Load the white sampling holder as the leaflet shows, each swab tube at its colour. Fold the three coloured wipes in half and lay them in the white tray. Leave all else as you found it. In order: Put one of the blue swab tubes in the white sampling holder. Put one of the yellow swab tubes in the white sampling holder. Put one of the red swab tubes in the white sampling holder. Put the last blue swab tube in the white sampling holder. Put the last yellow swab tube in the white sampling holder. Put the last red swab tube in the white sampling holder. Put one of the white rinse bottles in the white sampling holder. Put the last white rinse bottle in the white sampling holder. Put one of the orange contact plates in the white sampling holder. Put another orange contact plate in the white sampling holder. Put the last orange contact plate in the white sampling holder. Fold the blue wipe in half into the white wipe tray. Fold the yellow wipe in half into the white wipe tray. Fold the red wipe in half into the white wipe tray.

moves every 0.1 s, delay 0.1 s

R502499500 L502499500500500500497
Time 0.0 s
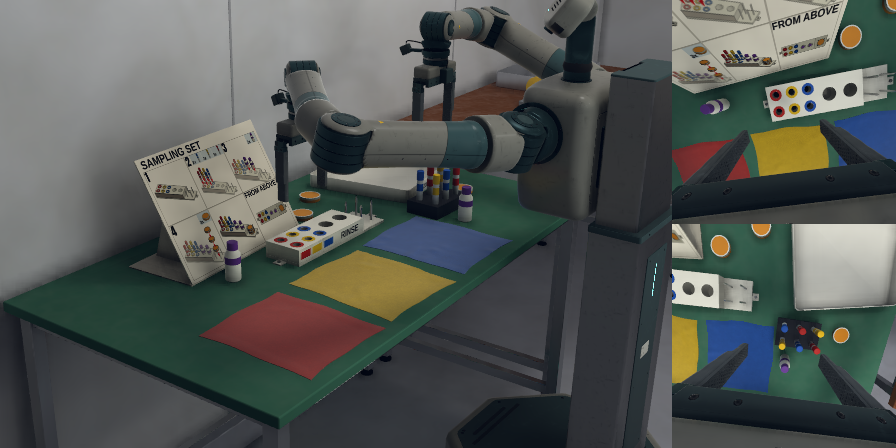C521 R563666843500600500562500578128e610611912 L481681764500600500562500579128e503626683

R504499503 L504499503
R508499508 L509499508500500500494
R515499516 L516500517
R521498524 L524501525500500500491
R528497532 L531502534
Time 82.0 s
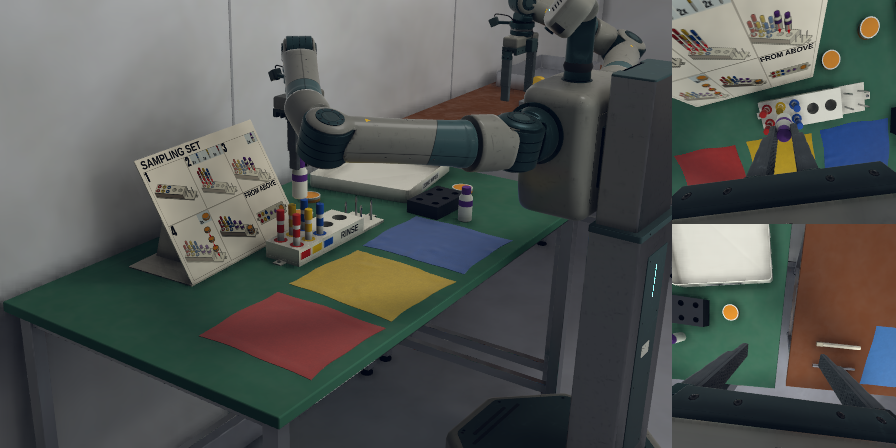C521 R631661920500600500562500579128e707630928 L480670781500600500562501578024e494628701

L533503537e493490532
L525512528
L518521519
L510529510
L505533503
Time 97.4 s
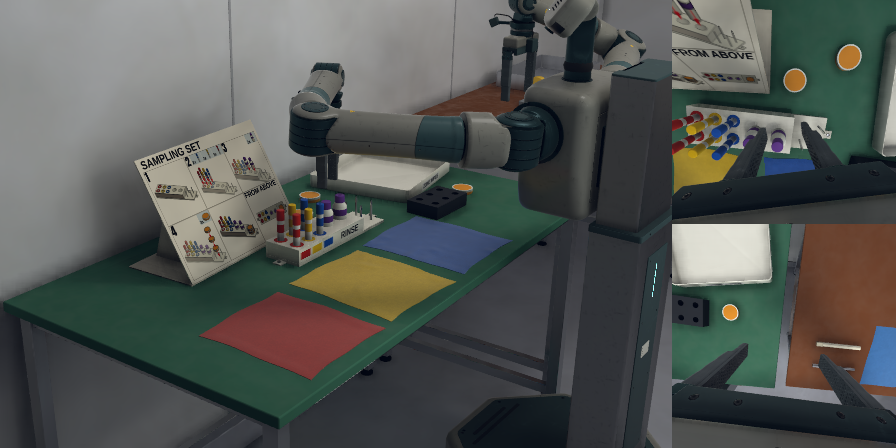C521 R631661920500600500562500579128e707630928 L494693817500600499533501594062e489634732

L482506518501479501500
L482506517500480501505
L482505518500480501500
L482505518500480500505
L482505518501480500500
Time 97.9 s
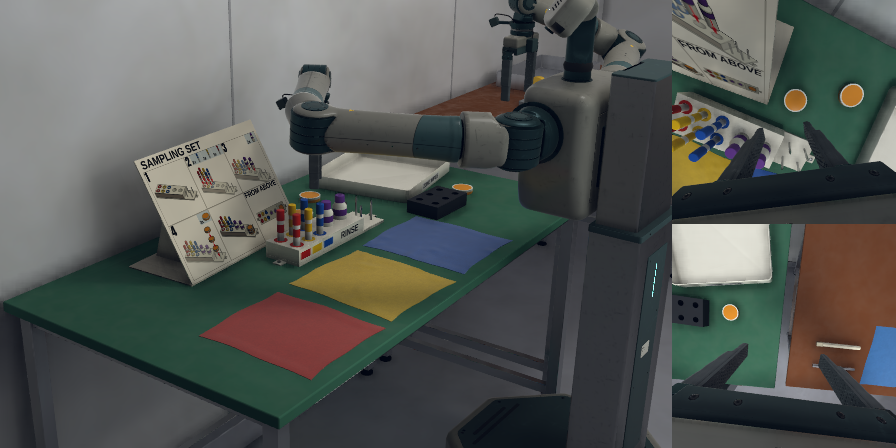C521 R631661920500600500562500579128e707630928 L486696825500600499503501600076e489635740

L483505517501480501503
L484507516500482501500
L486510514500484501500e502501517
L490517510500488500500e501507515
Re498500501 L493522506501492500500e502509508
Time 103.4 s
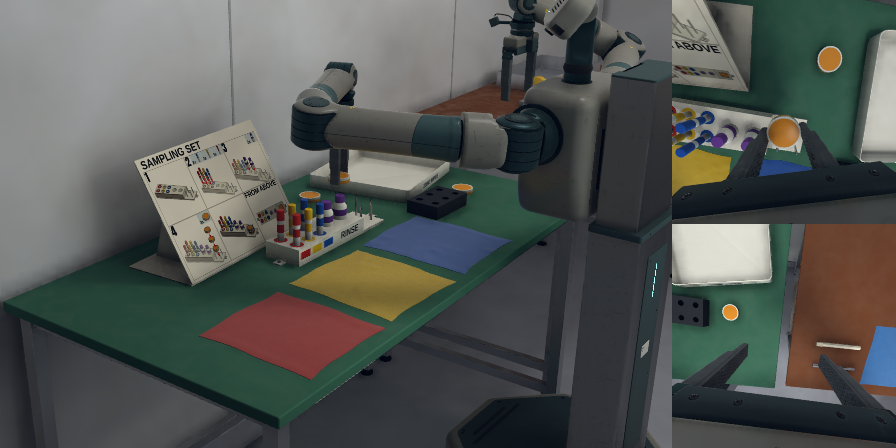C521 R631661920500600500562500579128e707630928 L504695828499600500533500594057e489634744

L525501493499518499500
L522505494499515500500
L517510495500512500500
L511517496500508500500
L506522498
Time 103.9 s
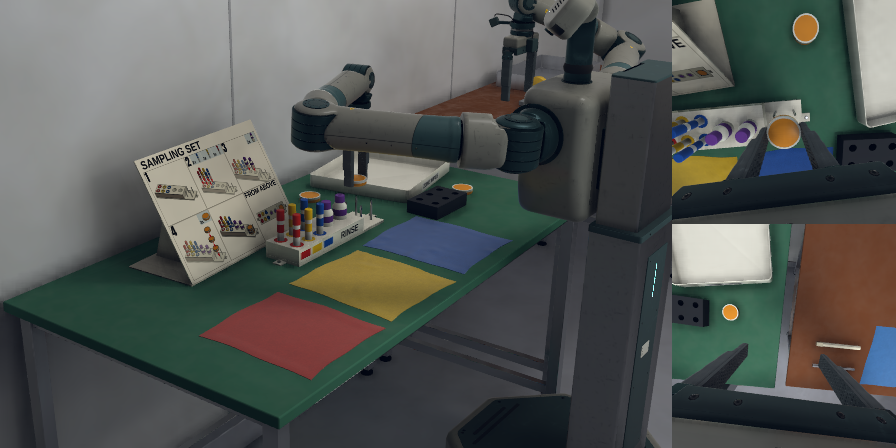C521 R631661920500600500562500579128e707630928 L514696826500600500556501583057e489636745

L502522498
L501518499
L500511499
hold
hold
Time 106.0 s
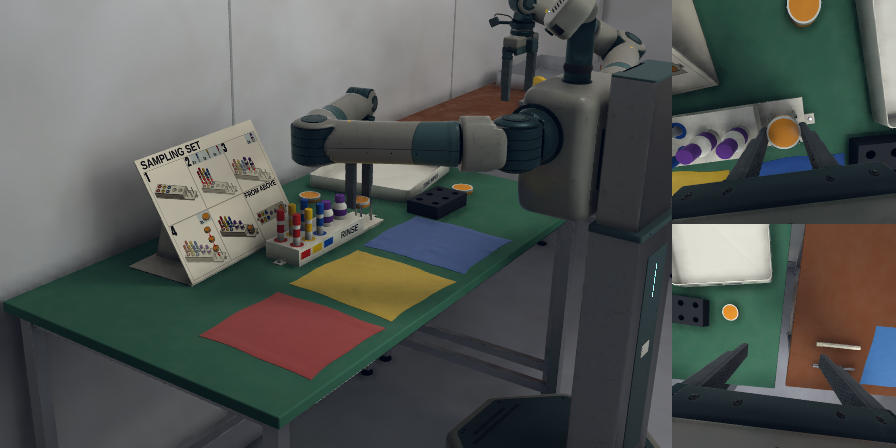C521 R631661920500600500562500579128e707630928 L515711825500600500559500581057e489644744

L501515498
L500515499
L500515499
L500514499
L500512499
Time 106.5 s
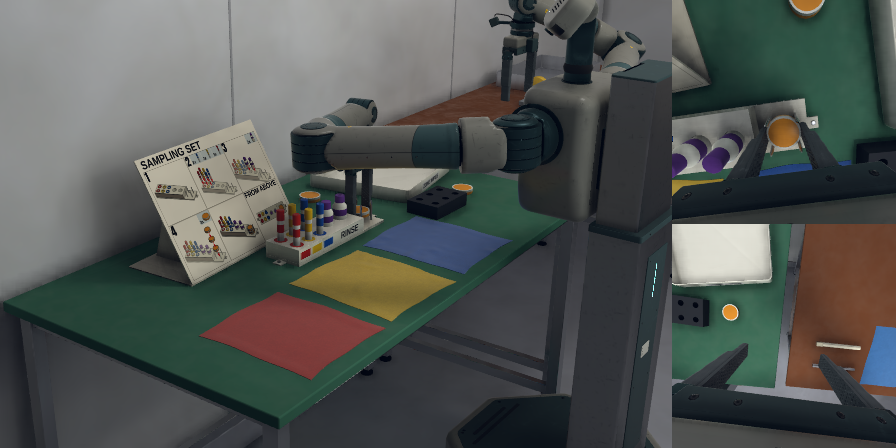C521 R631661920500600500562500579128e707630928 L515718825500600499559501581057e489648744

hold
hold
hold
hold
hold
L501501499500500500510
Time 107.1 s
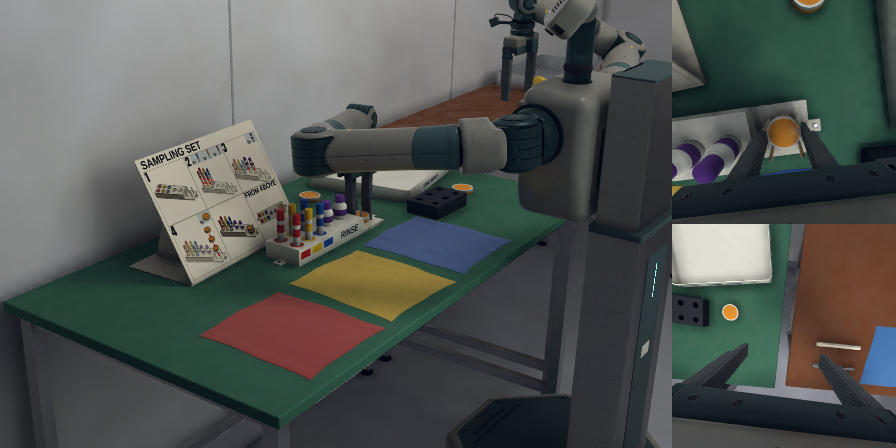C521 R631661920500600500562500579128e707630928 L515721825500600500559500581057e489650744

hold
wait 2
L500496499
L500490499
L500480499
L500471498
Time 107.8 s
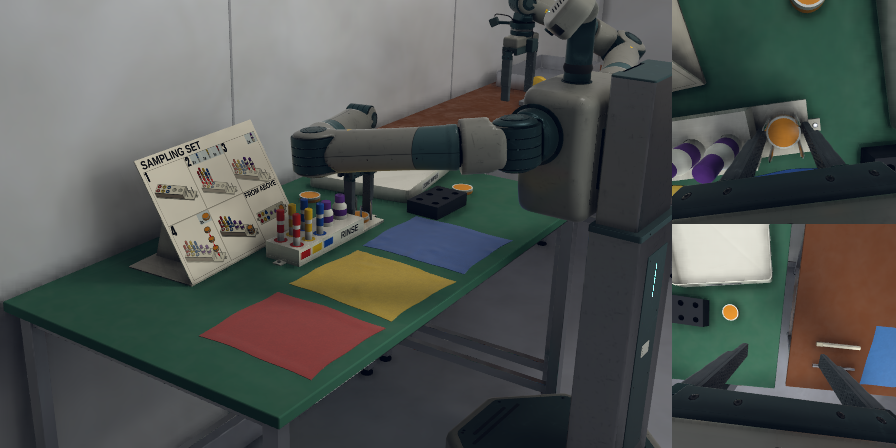C521 R631661920500600500562500579128e707630928 L515720825500600500559501581067e489650744

L500464498
L501462499e499478501
L501466499e500478502
L500473499
L500482499
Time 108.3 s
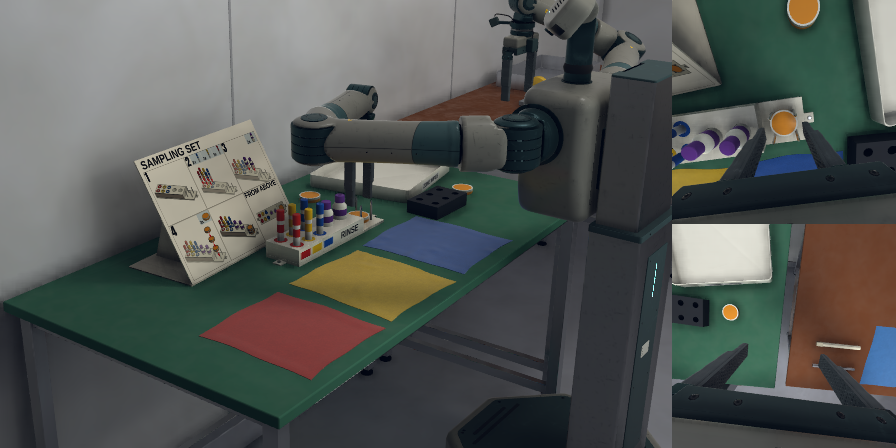C521 R631661920500600500562500579128e707630928 L515706825500600500559500581067e489640744

hold
hold
L500498499
hold
hold
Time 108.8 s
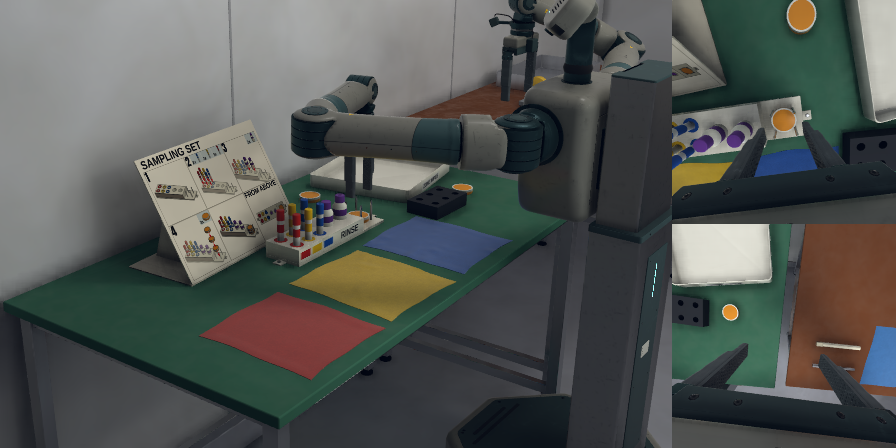C521 R631661920500600500562500579128e707630928 L515702825500600499558501581067e489639745

L496499504
L491499511501500500503
L484498521
L478497529
L471496537
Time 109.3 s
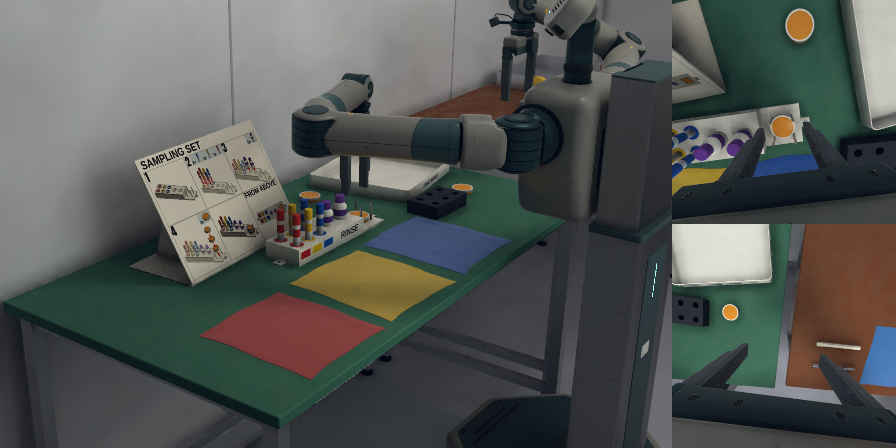C521 R631661920500600500562500579128e707630928 L512702830500600500558500581070e489639747

L466496543500500500505
L464495547
L463495549
L462495549e514494549
L462495548501500501505
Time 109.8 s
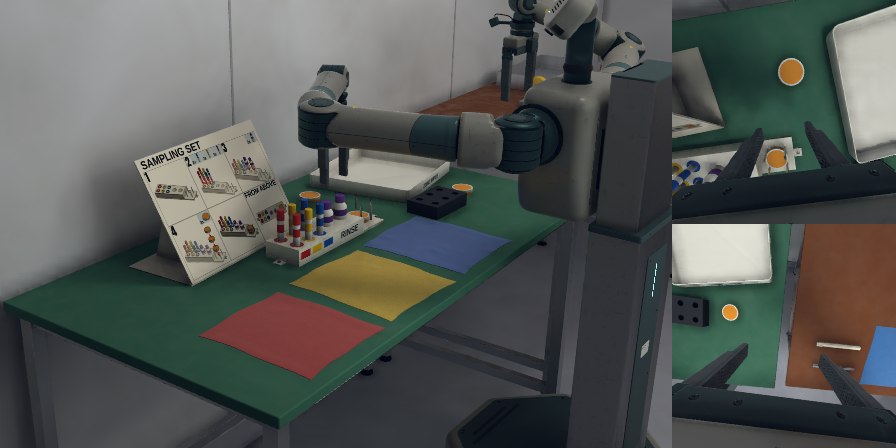C521 R631661920500600500562500579128e707630928 L498700849501600499559500581075e492639762

L464497545
L468499540
L475507531
L482516522
L490524512
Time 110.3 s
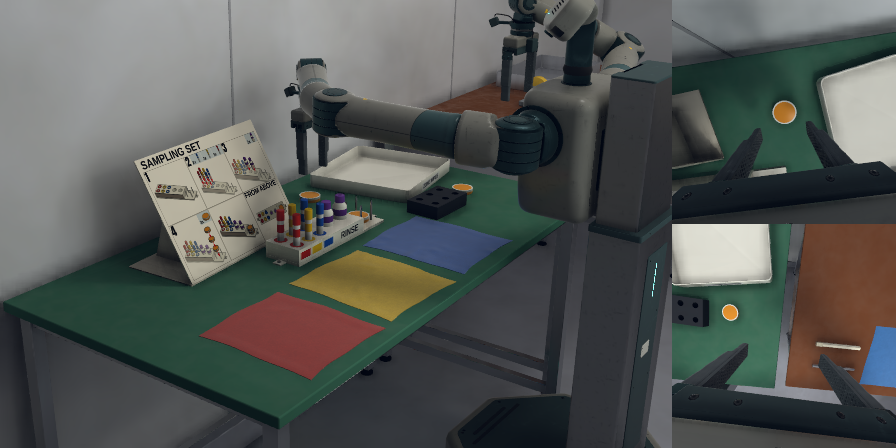C521 R631661920500600500562500579128e707631929 L484701867501600499559500581080e500638782

L495529505
L498530501
L499530499e502515503
Re501497500 L500530499
L501529499
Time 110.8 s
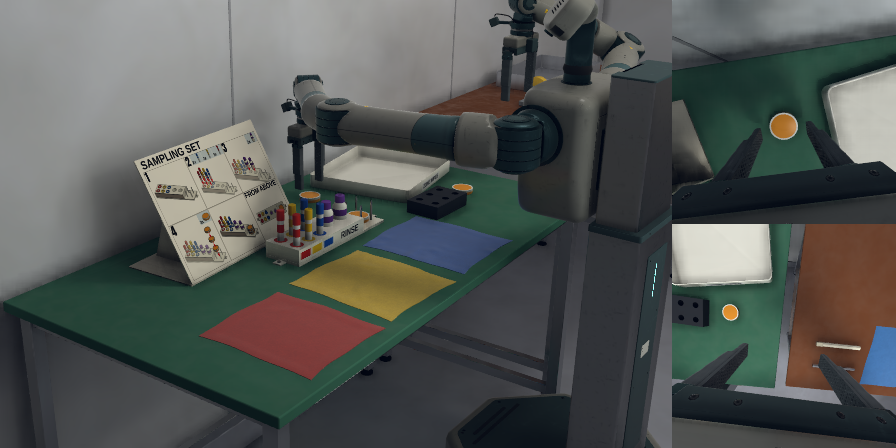C521 R631661920500600500562500579128e707631929 L482713869500600500559500581080e502645786

L501527498
L500520499
L500512499
hold
hold
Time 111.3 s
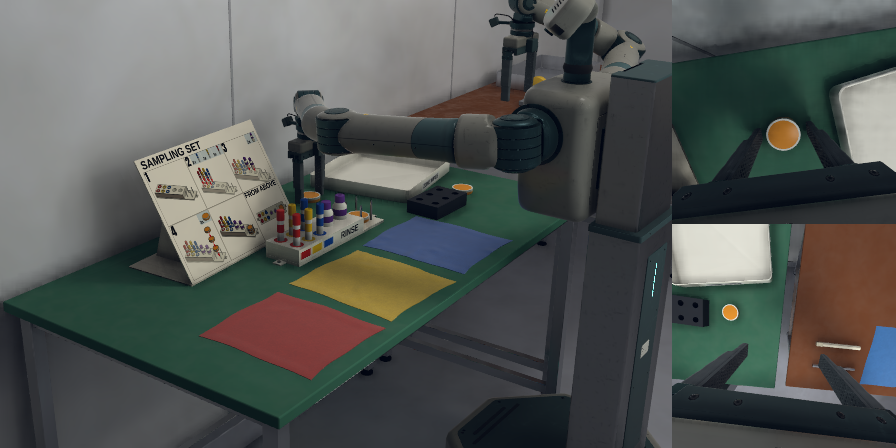C521 R631661920500600500562500579128e707630928 L482723869500600500559500581080e502650786

hold
L500499498500500500495
hold
L500499498500500500495
hold
L501499499500500500495
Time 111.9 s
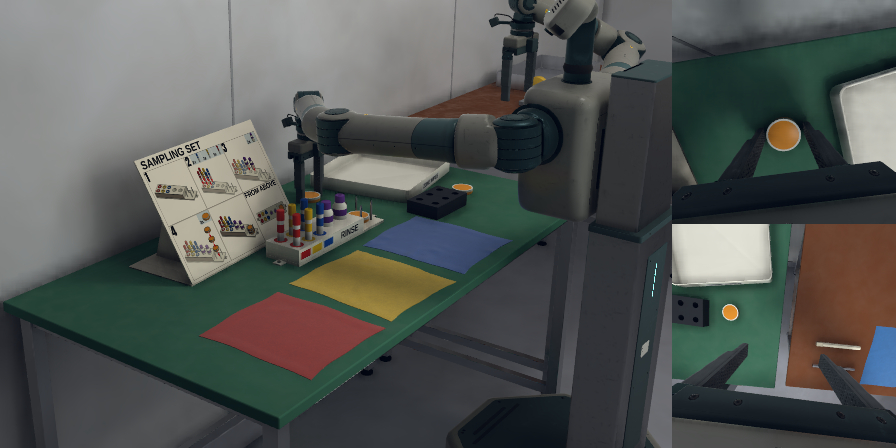C521 R631661920500600500562500579128e707630928 L482723869500600500559500581070e502651786

hold
L501499499500500500495
hold
L500499498500500500495
hold
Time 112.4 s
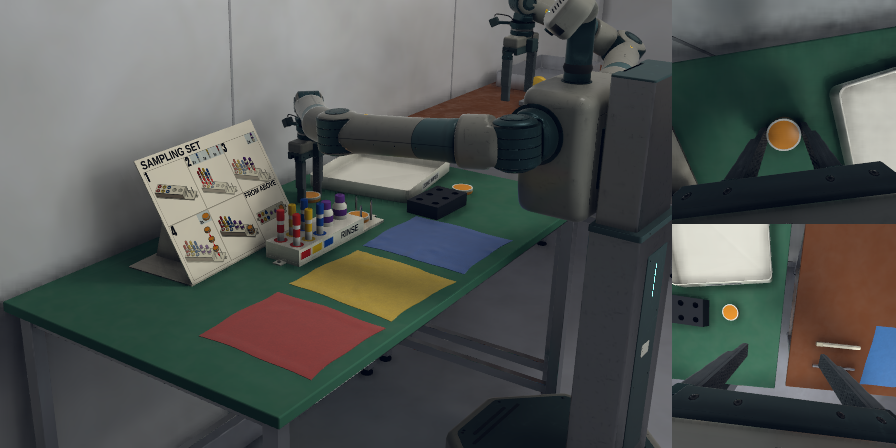C521 R631661920500600500562500579128e707630928 L482723869500600500559500581060e502651786

L500499498500500500495
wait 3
L500493499
L500485499e501489502
L501474499
L501465499
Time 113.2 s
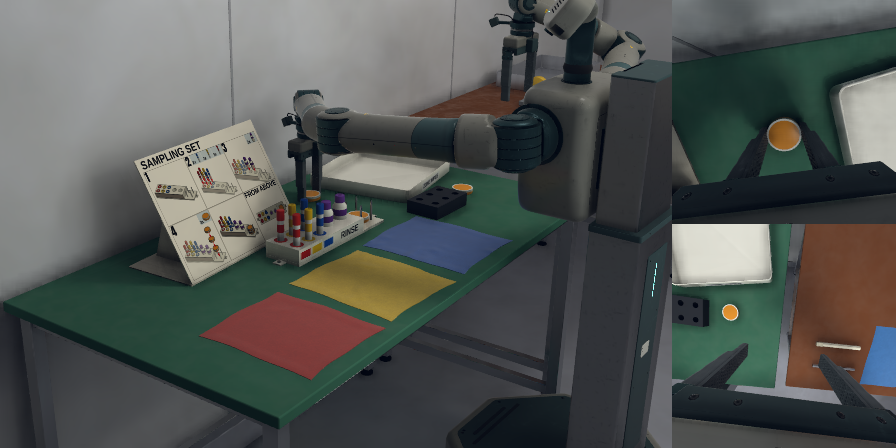C521 R631661920500600500562500579128e707630928 L482721869500600499559500581057e502650786

L501459498
L502456496
L508458489
L514463481
L522474471
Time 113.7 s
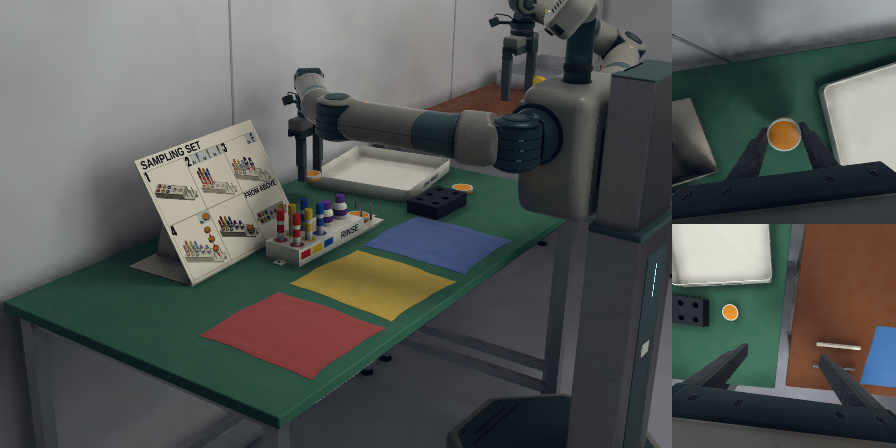C521 R631661920500600500562500579128e707630928 L483705868500600500559500581057e501641785

L527484463e484493461
Re498501501 L532493456e484497458
L535498453e485499456
L537500451e487502456
L537500451e489502458
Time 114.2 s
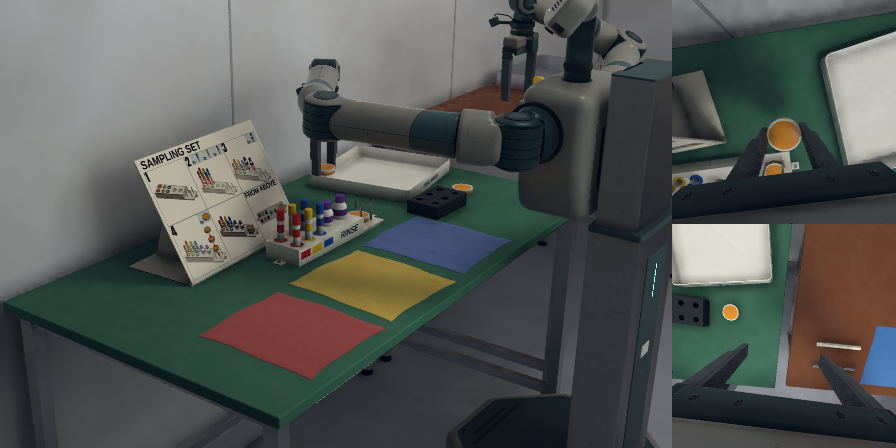C521 R631662920500600500562500579128e707630928 L494699854499600500559500581057e494637768

L537499451
L536500452
L533500456
L529502461
L523508470
